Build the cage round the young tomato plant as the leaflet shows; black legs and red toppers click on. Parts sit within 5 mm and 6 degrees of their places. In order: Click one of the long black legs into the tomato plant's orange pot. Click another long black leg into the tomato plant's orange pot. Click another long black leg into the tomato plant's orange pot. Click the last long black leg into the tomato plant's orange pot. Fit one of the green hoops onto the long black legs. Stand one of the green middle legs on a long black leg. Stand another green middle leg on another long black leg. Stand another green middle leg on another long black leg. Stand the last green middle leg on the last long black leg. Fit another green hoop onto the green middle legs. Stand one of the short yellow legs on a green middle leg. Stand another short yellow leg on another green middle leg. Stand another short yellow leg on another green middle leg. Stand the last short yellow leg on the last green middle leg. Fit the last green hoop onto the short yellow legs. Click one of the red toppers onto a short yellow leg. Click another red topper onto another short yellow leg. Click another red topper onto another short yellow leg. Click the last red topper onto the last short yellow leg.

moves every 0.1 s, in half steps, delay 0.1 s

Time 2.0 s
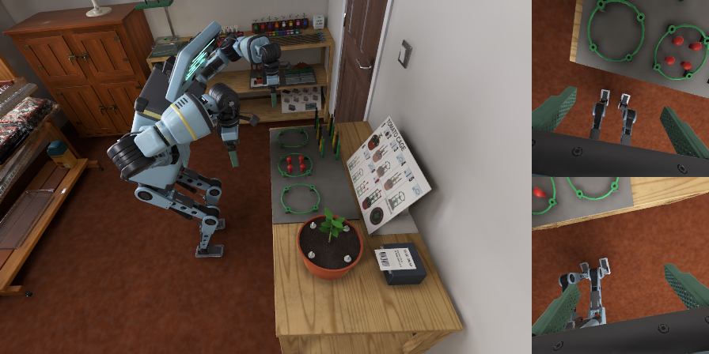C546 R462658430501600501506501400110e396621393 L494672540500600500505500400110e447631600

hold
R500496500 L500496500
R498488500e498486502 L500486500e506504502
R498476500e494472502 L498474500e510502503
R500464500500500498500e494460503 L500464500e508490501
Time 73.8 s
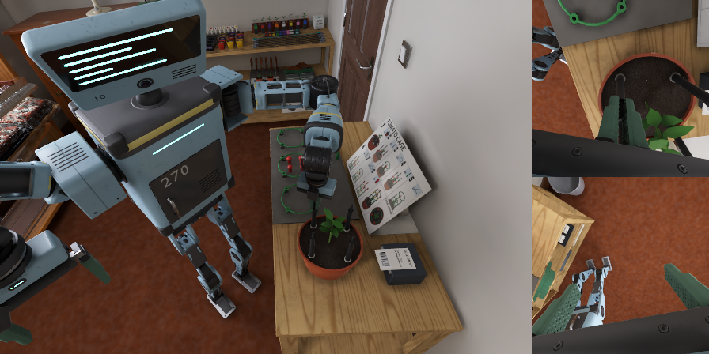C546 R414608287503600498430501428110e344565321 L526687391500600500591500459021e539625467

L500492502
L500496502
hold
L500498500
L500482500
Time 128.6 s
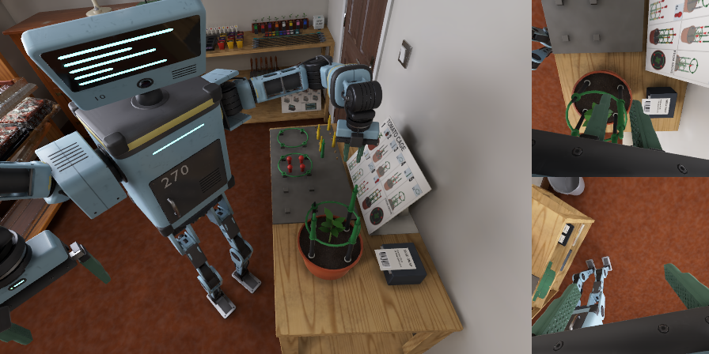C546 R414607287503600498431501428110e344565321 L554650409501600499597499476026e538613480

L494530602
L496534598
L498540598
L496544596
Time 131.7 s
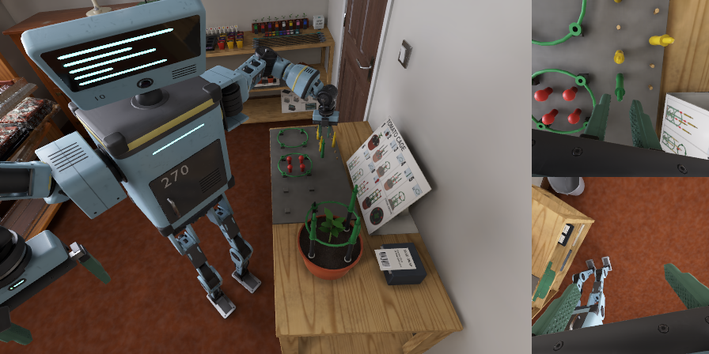C546 R414608287503600498430501428110e344565321 L553709512500600500597500476026e487626543

hold
hold
L500512500
L500526500
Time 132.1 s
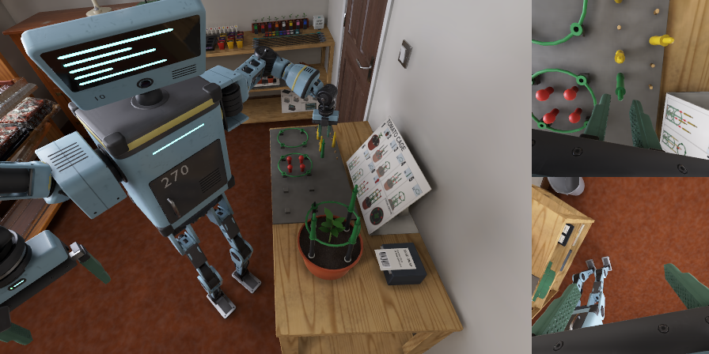C546 R414608287503600498430501428110e344565321 L552709512501600500597499476026e487626543

L500534500
L500534500
L500530500
L500522500e508508497
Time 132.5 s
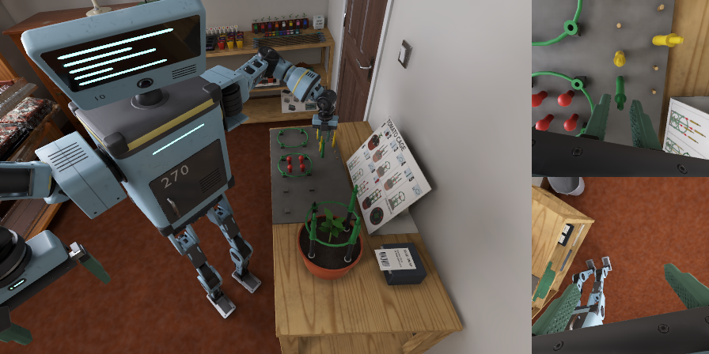C546 R414608287503600498430501428110e344565321 L552716512500600500597500476026e489626542

L500514500e504508498
L500508500
hold
hold
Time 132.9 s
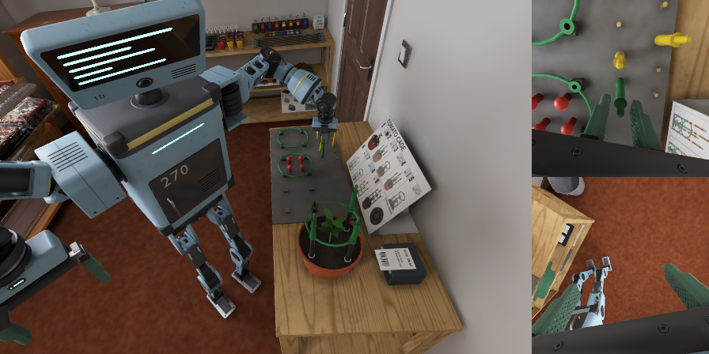C546 R414608287503600498430501428110e344565321 L552719512500600500597500476026e491627541

L500500500500502500474
hold
hold
hold
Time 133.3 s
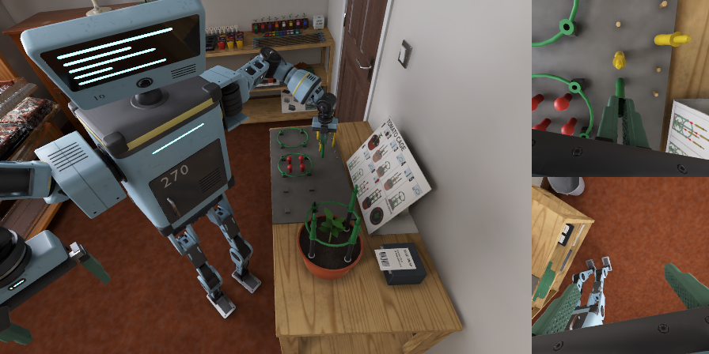C546 R414608287503600498430501428110e344565321 L552719512500600500597500475007e491627541

L500496500
L500480500
L500460498
L497436488e479496508
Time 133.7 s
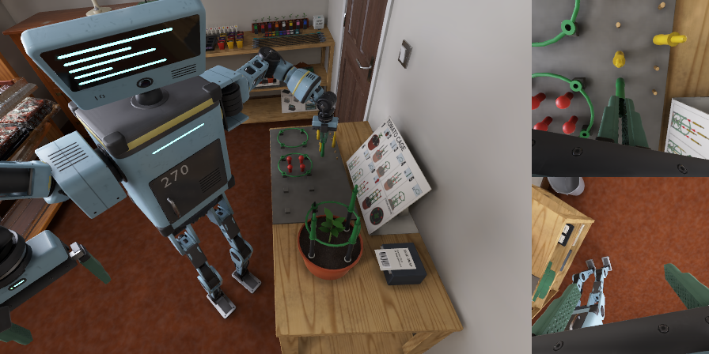C546 R414608287503600498430501428110e344565321 L553716512500600500597500475006e490627542

L494420473e479496508
L490420451e492494503
L486430431e506494498
L485442418e519496491
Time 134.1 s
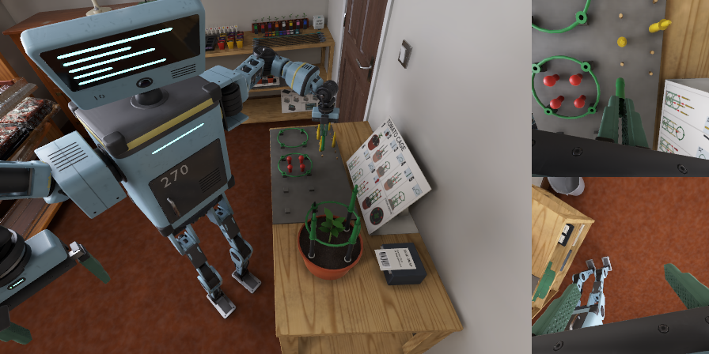C546 R414608287503600498430501428110e344565321 L551699504501600500597499475006e486626543

L483450412e529500488
L481456408e538500483
L482458406e544500479
L479462408
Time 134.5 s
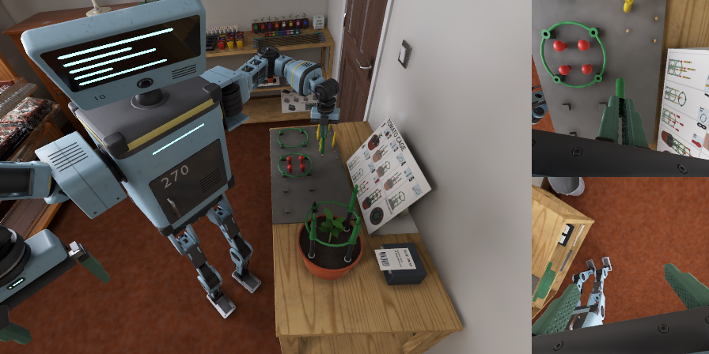C546 R414607287503600498430501428110e343565321 L546688485501600500597499475006e491625541

L482458406
L482460406
L482462406
L482462406
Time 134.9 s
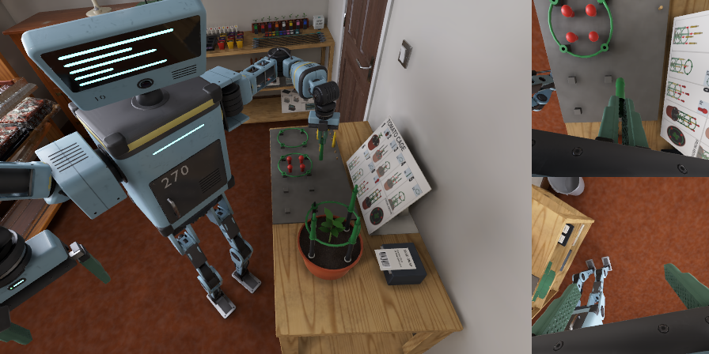C546 R414608287503600498430501428110e344565321 L542680464501600500597500475006e504625534

L482460406
L480460406
L480460406
L482460406
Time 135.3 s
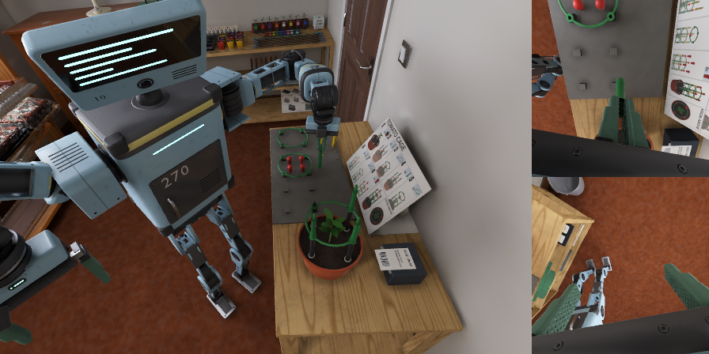C546 R414608287503600498430501428110e344565321 L537671444500600500597500475006e518623521

L482460406e557478416
L482460406e549472412
L481460408
L481462408
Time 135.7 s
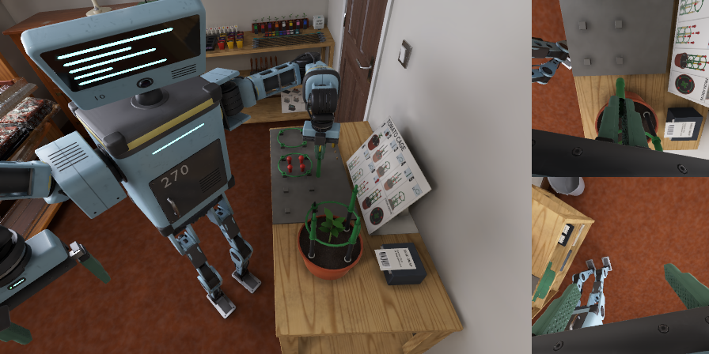C546 R414607287503600498431501428110e344565321 L532662423500600500597500475006e531619503

L482462406
L481462408
L483468416
L484478426e508476424
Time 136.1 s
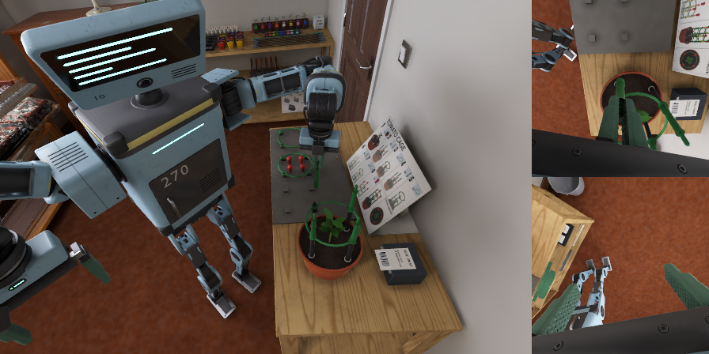C546 R414608287503600498430501428110e344565321 L528654403500600500597500475006e537614481

L487490439
L493504459
L496516480
L499514492
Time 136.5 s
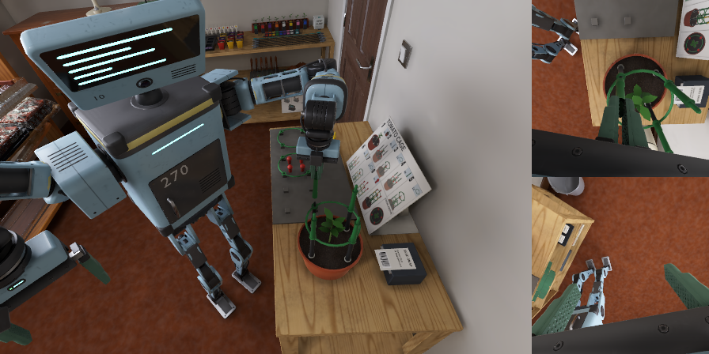C546 R414608287503600498430501428110e344565321 L525653392500600500597500475006e538611468

hold
hold
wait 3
L502502500
L502504498
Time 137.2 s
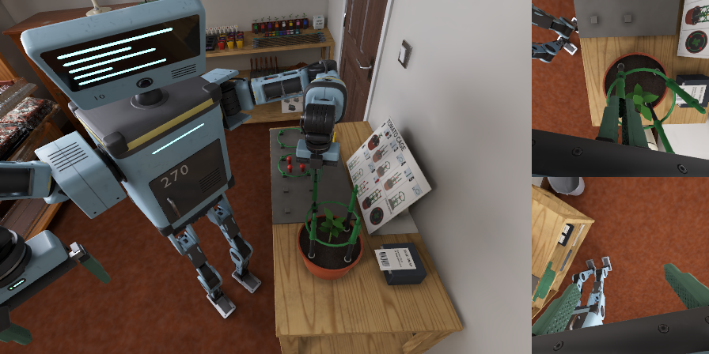C546 R414608287503600498430501428110e344565321 L525654391500600500597500475006e538611467

L502502498
hold
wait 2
L500502500
L500506500
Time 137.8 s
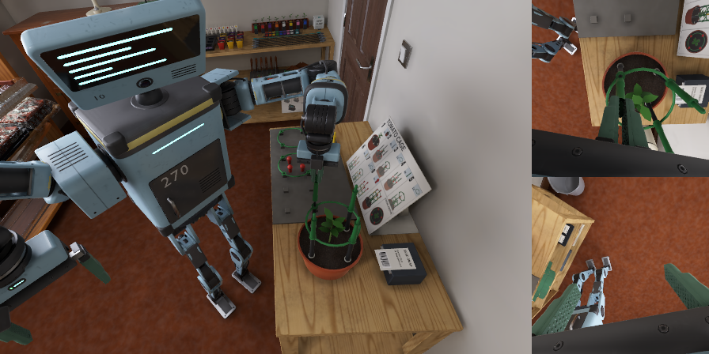C546 R414608287503600498430501428110e344565321 L525654391500600500597500475006e539611467

L500510502
L502512502
L502510500
L500510500
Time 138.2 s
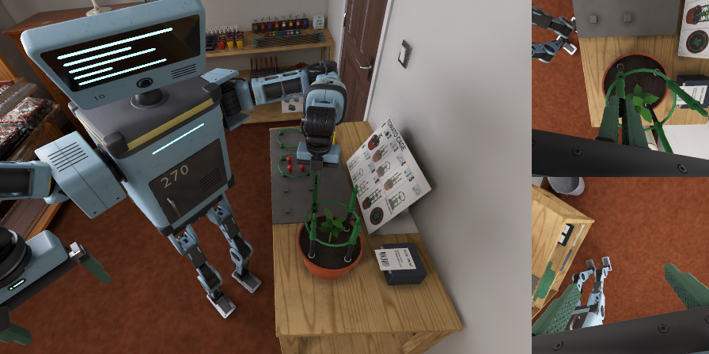C546 R414608287503600498430501428110e344565321 L525656391500600500597500475006e539612467

L498510500
L500510500
L500508500
L500510500
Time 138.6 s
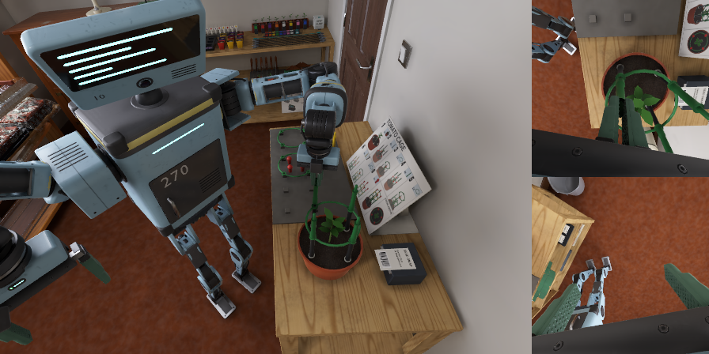C546 R414608287503600498430501428110e344565321 L525658391500600500597500475006e539613467

L500510500
L500510500
L500510500
L500510500
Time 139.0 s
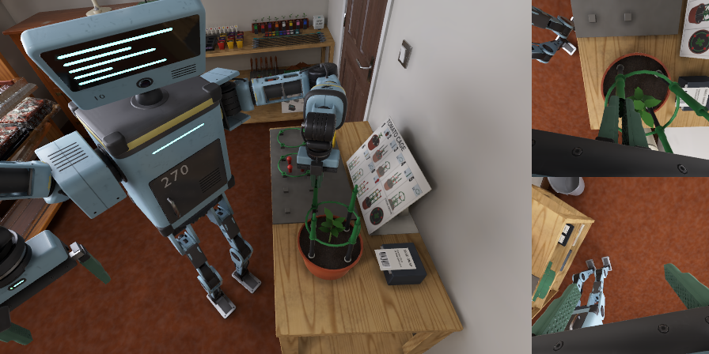C546 R414608287503600498430501428110e344565321 L525660391500600500597500475006e539614467

L500508500
L500508500
L500506500
hold
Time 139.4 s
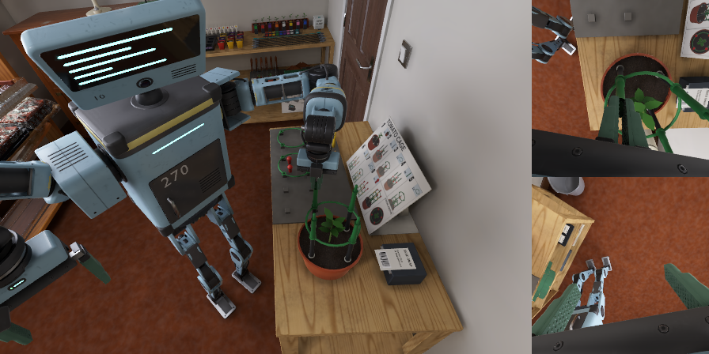C546 R414608287503600498430501428110e344565321 L525662391500600500597500475006e539615467

L500502500
hold
L500502500500500500516
hold
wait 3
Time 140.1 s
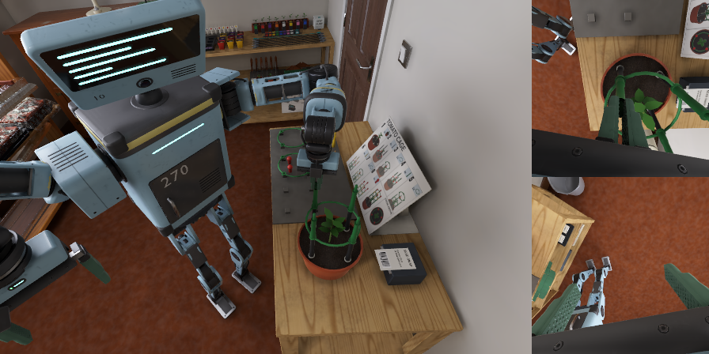C546 R414608287503600498430501428110e344565321 L525663391500600500597500475013e539615467

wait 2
L500498500
hold
L500486500
L500466500
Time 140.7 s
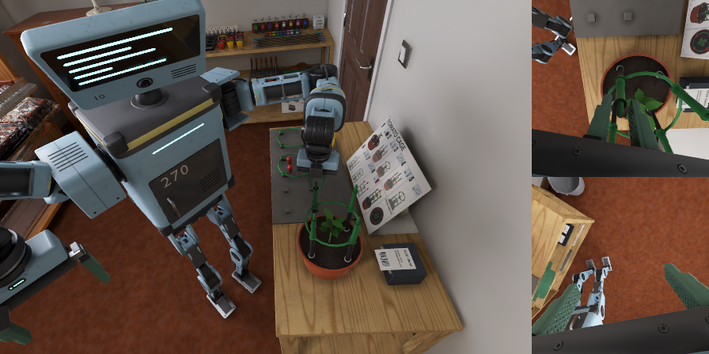C546 R414608287503600498430501428110e344565321 L525662391500600500597500475022e539615467

L501450516500498500500
L505442543
L506452573500498500500
L508476595502496500506
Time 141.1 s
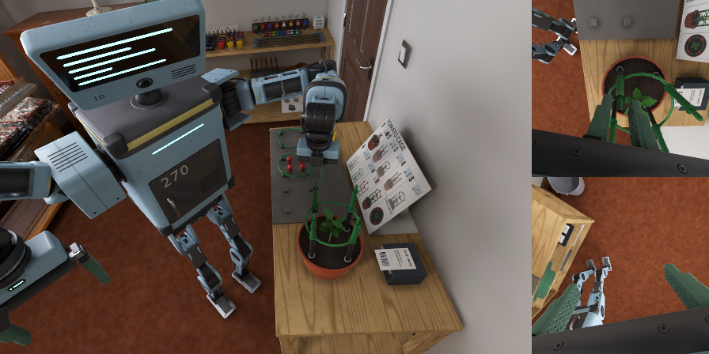C546 R414608287503600498430501428110e344565321 L526653395500600500597500476022e538612471

L509504605502494502500
L510524603500494502500
L510540599500494500500
L508550595500494500500
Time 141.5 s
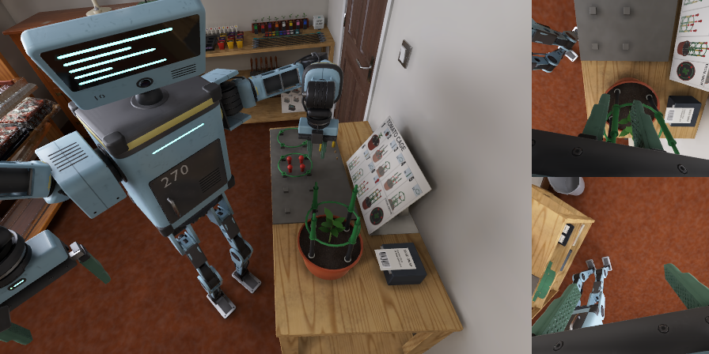C546 R414608287503600498430501428110e344565321 L529653420500600500598500480028e532617498

L507556591502494500500
L507562589502494500500
L507566585500494500500
L507568583500492500500
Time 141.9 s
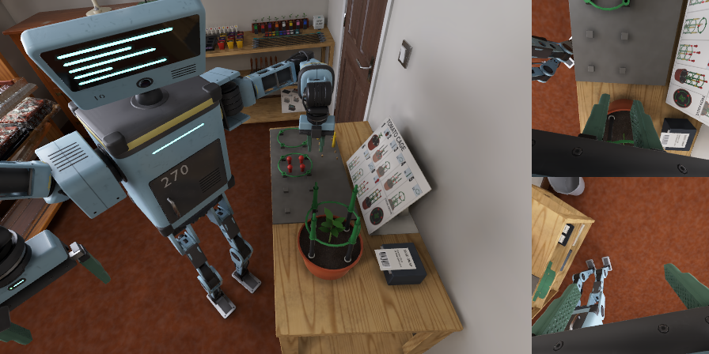C546 R414608287503600498430501428110e344565321 L531664437500600500599500484028e524621513

L507570581500492500500
L508572579500492500500e435514561
L508574579500494500500
L508574579500494500500
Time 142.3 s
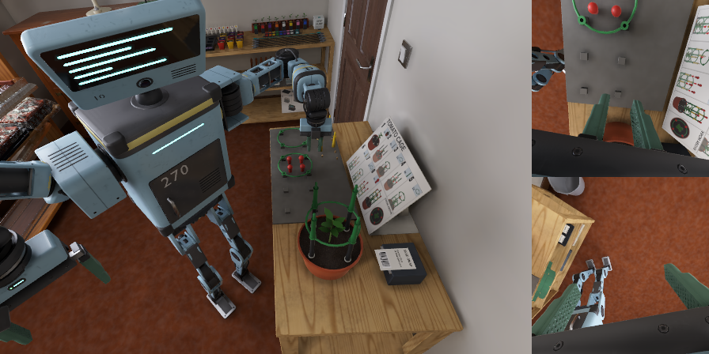C546 R414608287503600498430501428110e344565321 L533682457500600500600500490028e506625532

L505574581502492500500
L506572579502492500500
L508572579500494500500e452500526
L508572579500494498500e456502523
